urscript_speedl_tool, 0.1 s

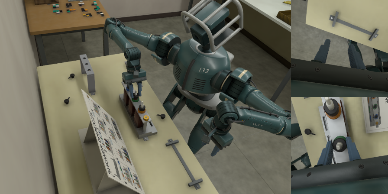R 27 830 876, 15 93 -35, -92 0 -39, 31. L 321 764 531, -1 100 0, -51 0 86, 44. Base. Camera 995, 6 69 72, 100 -9 0

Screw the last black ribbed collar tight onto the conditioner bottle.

speedl(in_tool([0.000, 0.000, 0.000, 0.00, 0.00, 0.00]), a=5) # right
rq_move(147) # right
speedl(in_tool([0.000, 0.000, 0.000, 0.00, 0.00, 0.00]), a=5) # left
rq_move(154) # left
set_base([0.000, 0.000, 0.00])
